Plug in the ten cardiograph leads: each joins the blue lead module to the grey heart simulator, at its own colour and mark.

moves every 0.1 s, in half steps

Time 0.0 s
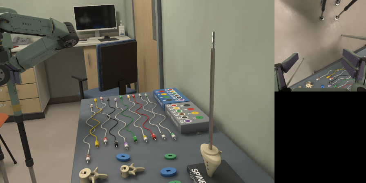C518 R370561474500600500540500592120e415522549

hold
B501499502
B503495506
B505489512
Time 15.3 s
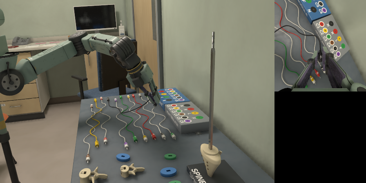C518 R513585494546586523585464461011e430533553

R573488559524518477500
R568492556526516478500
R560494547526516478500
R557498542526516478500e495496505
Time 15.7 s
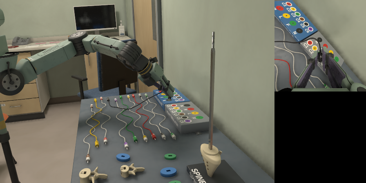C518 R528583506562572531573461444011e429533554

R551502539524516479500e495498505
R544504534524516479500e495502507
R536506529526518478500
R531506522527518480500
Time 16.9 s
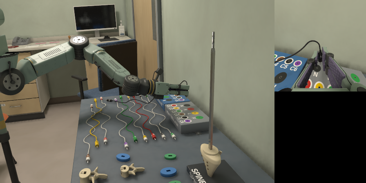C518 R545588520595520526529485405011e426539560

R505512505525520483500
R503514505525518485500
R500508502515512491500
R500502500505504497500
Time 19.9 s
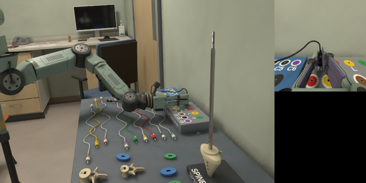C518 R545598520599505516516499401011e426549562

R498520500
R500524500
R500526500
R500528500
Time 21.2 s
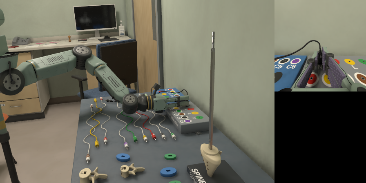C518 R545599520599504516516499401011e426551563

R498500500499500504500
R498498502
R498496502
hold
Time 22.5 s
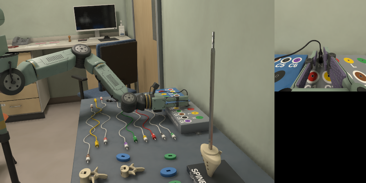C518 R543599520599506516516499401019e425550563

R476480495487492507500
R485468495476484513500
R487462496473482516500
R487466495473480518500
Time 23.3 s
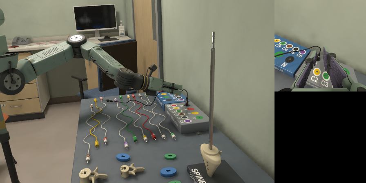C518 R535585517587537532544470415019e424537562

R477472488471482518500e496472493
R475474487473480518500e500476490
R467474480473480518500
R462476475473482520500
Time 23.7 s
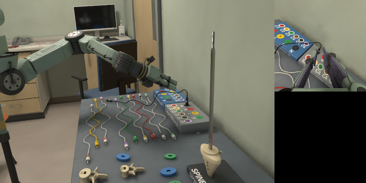C518 R528579513576555534560461430019e423532560

R456480472474482522500
R446484466474484522500
R436490458474484522500
R429498453474484524500e504492491
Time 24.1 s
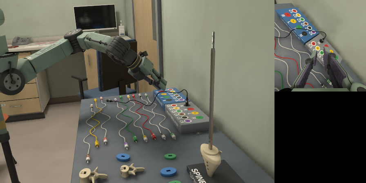C518 R516576505562573529574459447019e423530559

R427506449476482523500e506494491
R424512446476482523500e509502492
R422520444474482524500e511510494
R422524446476480523500e513514493
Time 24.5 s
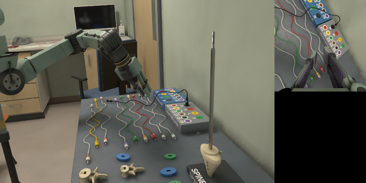C518 R499579494545587521586464464019e425530558

R422528444476478521500e515520493
R421534442476476521500e517526493
R424536444478476523500e517524493
R424540444478478523500e515524493
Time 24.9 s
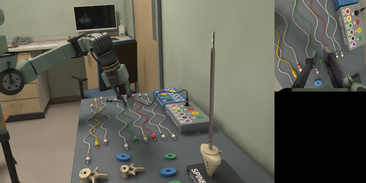C518 R482586481527596512596475486019e428535557

R424544444478476523500
R426546445480476520500
R433546450480478520500
R440548455482478520500
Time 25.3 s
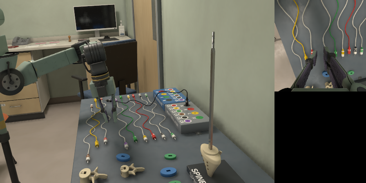C518 R466596470511599500599489505019e431542556

R455544466484480520500e507538503
R471538479485482519500e503534504
R488522490
R498508498496498503500
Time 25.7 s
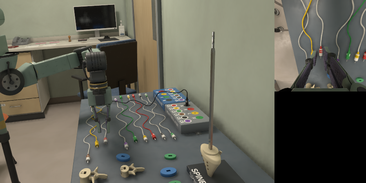C518 R461602466501600493599500516019e432549556

hold
R500500500
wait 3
R500500498
hold
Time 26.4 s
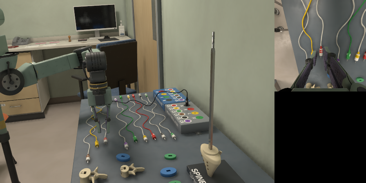C518 R460602466501600492599500516019e432550556

hold
hold
R502522502
R507542503
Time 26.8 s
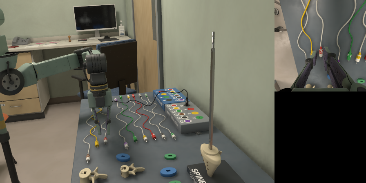C518 R461605466501600493599500516019e432551556

R504542501
R502528500
R500518500
R500512500
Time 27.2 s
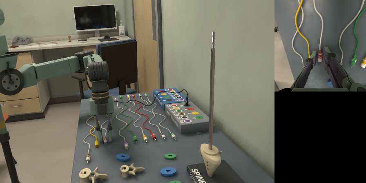C518 R461611466501600493599500516019e432555556

hold
hold
R500504500500500502481
hold
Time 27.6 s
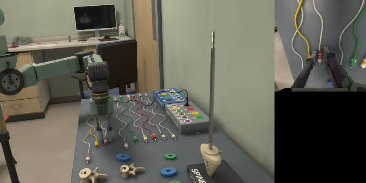C518 R462611466501600493599500516016e432555556

hold
hold
hold
hold
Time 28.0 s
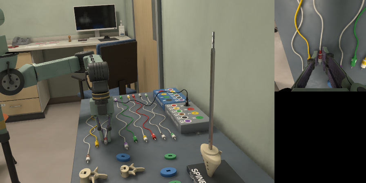C518 R462611466501600493599500516011e432555556

hold
hold
R504482507507506495500e500472498
R513458516514512489500
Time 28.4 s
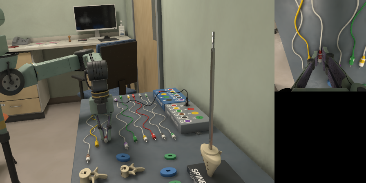C518 R462609467504600496599497512011e432553556

R528442529519516484500
R544438544521518482500
R554438556522520479500
R561442559522520479500e479448508
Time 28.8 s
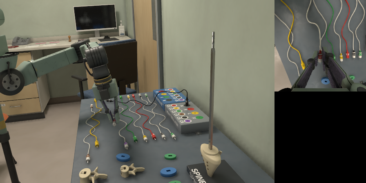C518 R472595477518598510598482497011e431542556

R567446562524520479500e477448509
R568452564524520479500
R568458564526520476500
R569462562526520476500
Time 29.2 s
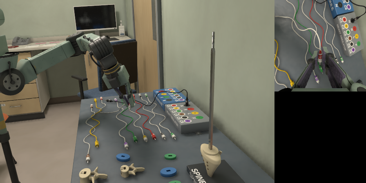C518 R487585491536590523592469478011e426533558

R571466561526520478500e481474508
R571472559527520480500e483474505
R570478555527518480500e487486507
R570482553528518478500e496516511
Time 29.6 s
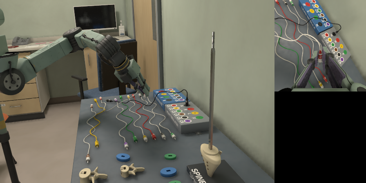C518 R503579504552578534583463458011e423528559

R567488550528518478500e498522513
R562496547529516480500
R557500540529518480500
R552506535529518480500
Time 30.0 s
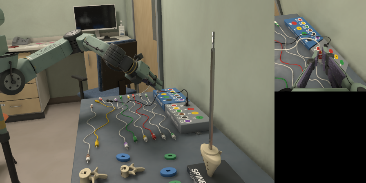C518 R516578513567561541571463440011e422531561

R545510530527520480500
R538512525527520480500
R530516518527522482500
R527518515525522483500
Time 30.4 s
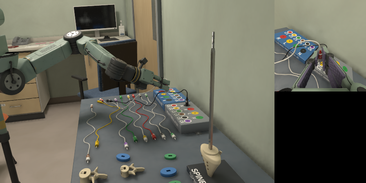C518 R524581518581543541556468423011e421532563

R523520514525522483500
R519520513525524485500
R516522509527524484500e492508510
R514522507525522485500
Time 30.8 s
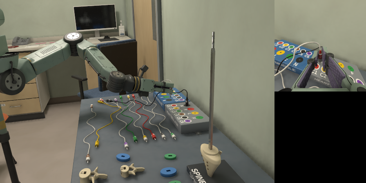C518 R528585521591525533538479410011e419535565

R511522506526522487500
R508524509526524487500
R505524507525524485500
R505524503524522487500
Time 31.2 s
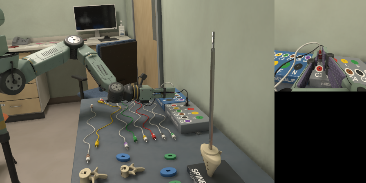C518 R530590522598510520520495402011e417539568

R502516502515514491500
hold
hold
hold
R502500500
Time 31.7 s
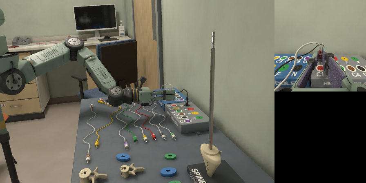C518 R530592523599506516516498401011e417541569

R502504498
R503508495
R502510498
R500510500
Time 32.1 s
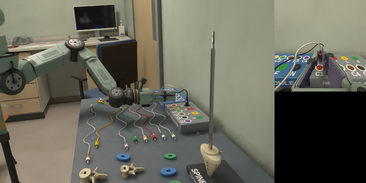C518 R531593522599506516516498401011e418542569

R500512500
R500512500
R500512500
R500510500
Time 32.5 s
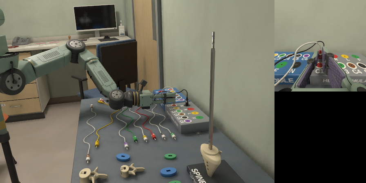C518 R531595522599506516516498401011e418544569

R500510500
R500514500
R500520500500500502500
R500518500
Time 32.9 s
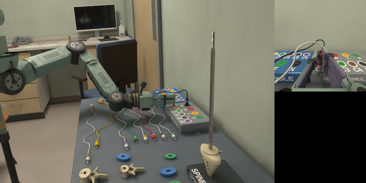C518 R531597522599505516516499401011e419546569

R500516500
R500520500
R502524500
R502528500
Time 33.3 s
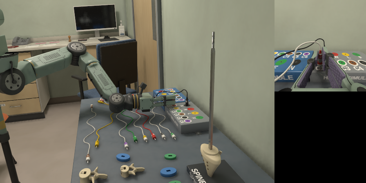C518 R530599522599504516516499401011e419548569

R500526500
R500528500e507504495
hold
R502504500500500500500
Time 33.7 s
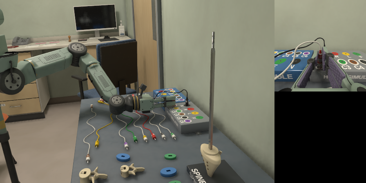C518 R531599522599502516516499401011e420548569

hold
hold
hold
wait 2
R502500500
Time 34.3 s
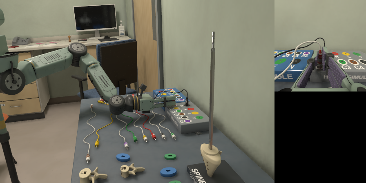C518 R531599522599502516516499401011e419548569

R502496500
R502494500
R502494500500500500500
hold
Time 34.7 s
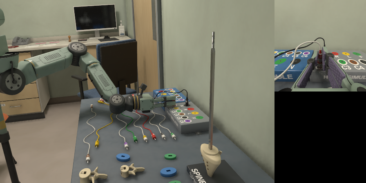C518 R531599522599504516516499401011e419547569

hold
R502496500
R502498500500500498510
R502498500500500498508
hold
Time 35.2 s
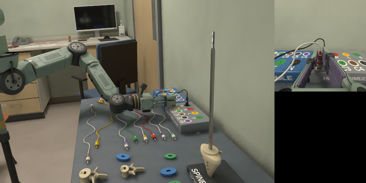C518 R531598522599503516517499401017e419547569

hold
R496502501
R484500499
R473496495500502500500
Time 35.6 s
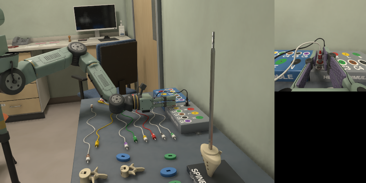C518 R530598522599503516516498401019e419547569

R477486498498516500500
R486476501496530499500
R487472505496536501500
R487472505497538505500
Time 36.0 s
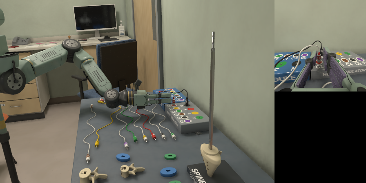C518 R525594522600504499499496400019e409543575

R485468505498538509500
R483468505498536511500
R479468506503534514500
R477470509509532516500
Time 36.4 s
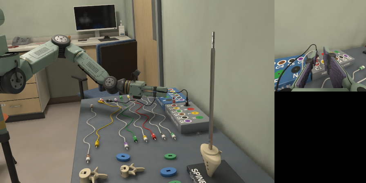C518 R522587523595511472473495404019e395537581

R474470511514530520500
R472470512518528521500
R470474514520524518500
R468478515522522518500
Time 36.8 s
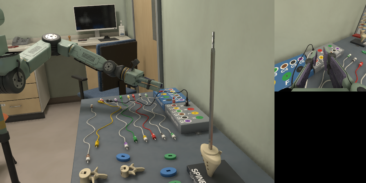C518 R515581525585529457454501411019e383536585

R465478517524524516500
R463480520524524516500
R462486522524524516500
R460488524525526513500
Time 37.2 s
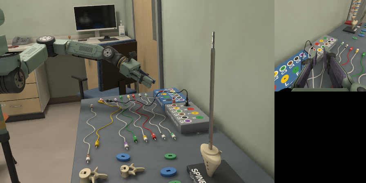C518 R507577530572548450439510421019e377538587

R456492527523526514500
R453496532521526514500
R450500535522526516500
R445506540522526516500
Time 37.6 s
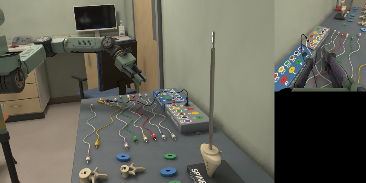C518 R497576537556564447424515437019e373538587

R444510544520526518500
R442518548520526518500
R441524553522524520500
R438528559525522522500
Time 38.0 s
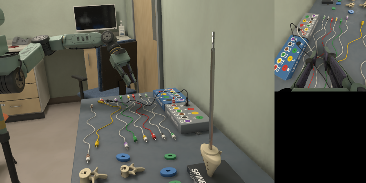C518 R484580548537578450412513454019e371536587

R441532561525518522500
R444538558526516519500e494470491
R448542557528516519500
R454542554530514518500e501484494
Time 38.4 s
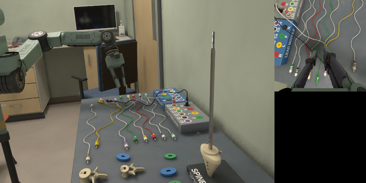C518 R471588561519591463405507468019e369531585

R462542546532512516500e504498499
R467544541534510516500e506496499
R474542534535510513500e508502500
R483540526535512509500e510504500
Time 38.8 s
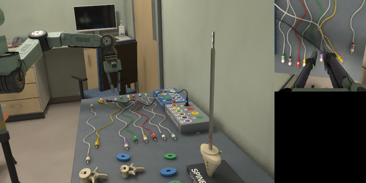C518 R464597570507599486403504477019e369531585

R489538516534512507500e516508501
R494532509532510508500e520508500
R497520505519506504500e514504499
R500508500e506504501
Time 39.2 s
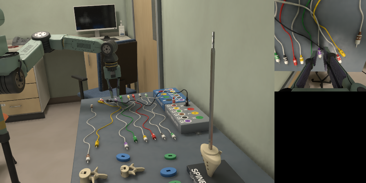C518 R462604573502600507401503485019e373532585

R500500500502500500500
hold
R502502500500498500500
R507516503499488504500
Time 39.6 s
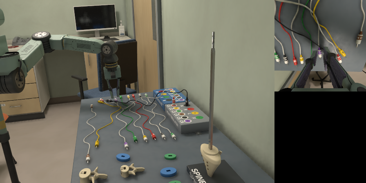C518 R462604573502600508401503485019e373532586

R509530506497478507500
R507534505499484504500
R502526502
R500518500
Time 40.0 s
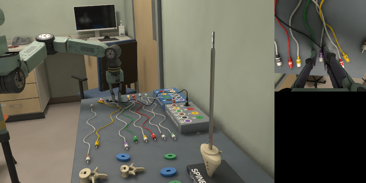C518 R463610574498600507403500475019e377535586

R500512500500500500500
hold
R500508500500500500481
hold
